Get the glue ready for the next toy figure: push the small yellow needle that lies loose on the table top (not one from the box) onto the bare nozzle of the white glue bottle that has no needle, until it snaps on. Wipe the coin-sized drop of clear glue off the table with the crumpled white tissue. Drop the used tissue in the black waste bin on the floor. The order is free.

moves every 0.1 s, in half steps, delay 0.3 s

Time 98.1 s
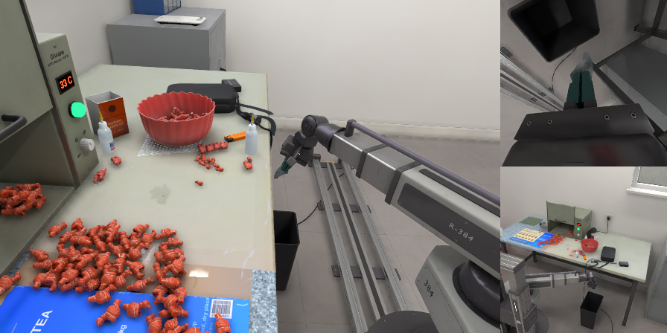C533 R536646472463591517410460518002e567600442

R500552500e500544500
R500546500e504546499
R500538500e504540499
R500528500e502528500
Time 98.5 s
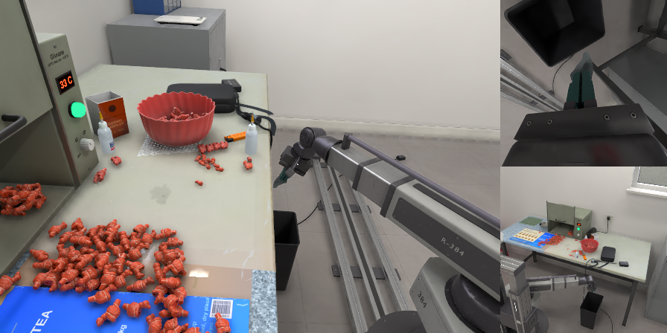C533 R536656472463591517410460518002e567610442

R500516500e500516500
R500510500e500510500
hold
hold
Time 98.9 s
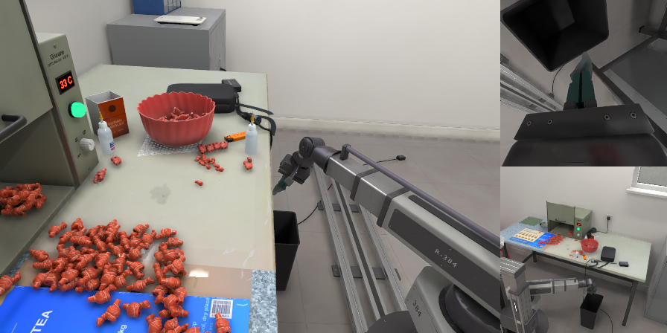C533 R536663472461591518411459517002e568618442

hold
R500502500
R500510500e500510500
R500526500e500526500
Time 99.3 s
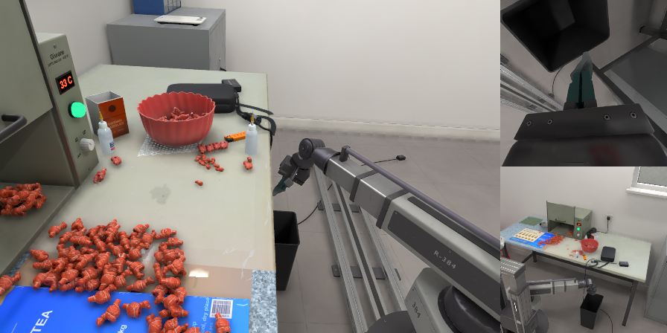C533 R536664472461591518411459517002e568620442

R500544500e498538500
R500556500e496546503
R500560500e496546503
R500556500e498546502
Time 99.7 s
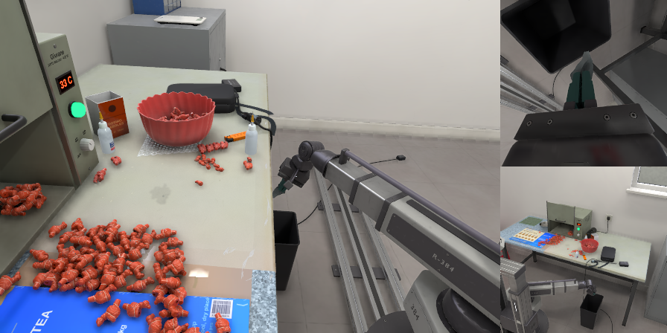C533 R536667472462591518411459517002e568622442

R500558500e498546500
R500556500e500546500
R500550500e502544500
R500536500e505538497
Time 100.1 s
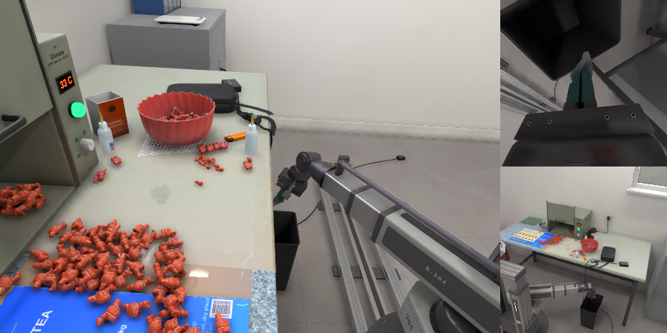C533 R536678472463591517410460518002e567632442

hold
hold
hold
hold
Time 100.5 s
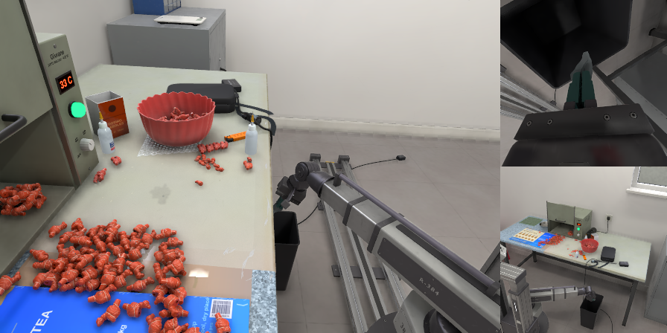C533 R536686472461591518411459517002e567642442

hold
R500500500500500500540
R500500500500500500540
R500500500500500500540
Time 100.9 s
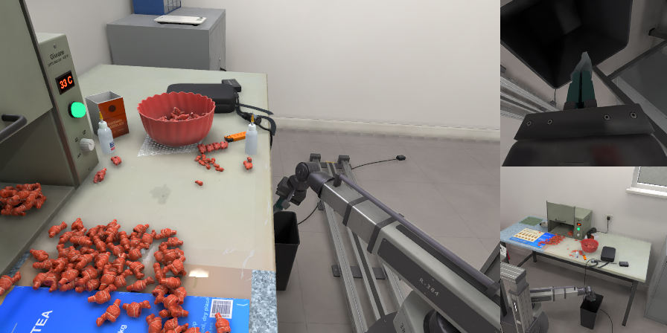C533 R536686472461591518411459517002e568642442

R500500500500500500540
R500500500500500500540
R500500500500500500540
R500500500500500500540
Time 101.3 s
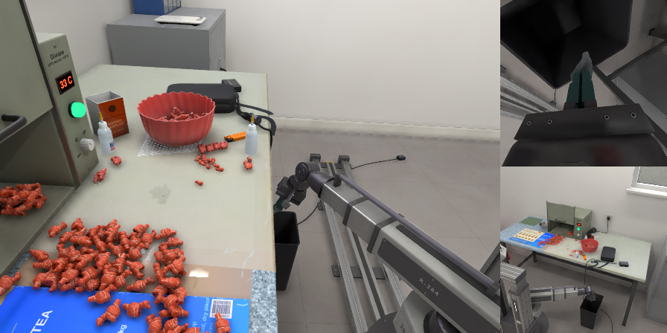C533 R536686472461591518411459517002e568642442

R500500500500500500540
R500500500500500500540
R500500500500500500540
R500500500500500500533
